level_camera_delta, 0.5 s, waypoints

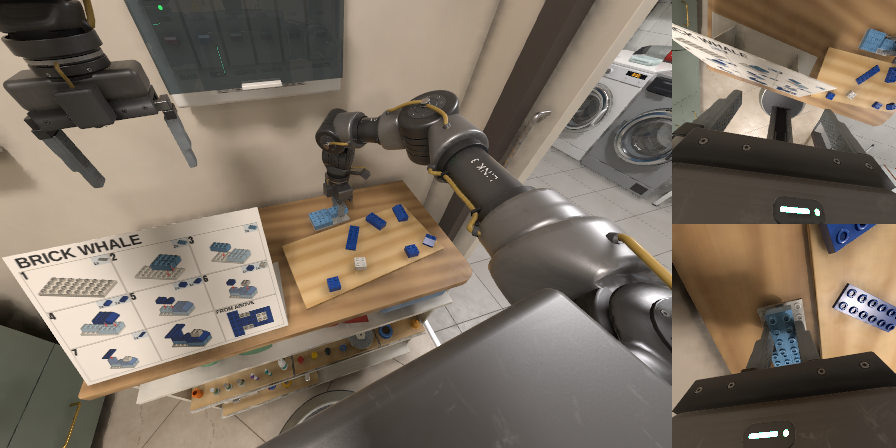R 8 560 578, 0 100 0, 41 0 -91, 30. L -274 195 288, 0 100 0, 91 0 41, 110. Head -24 48. Camera 597, 0 74 67, 100 0 0

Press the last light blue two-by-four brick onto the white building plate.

R500508500501499500489 L500500500500500500500 E504500
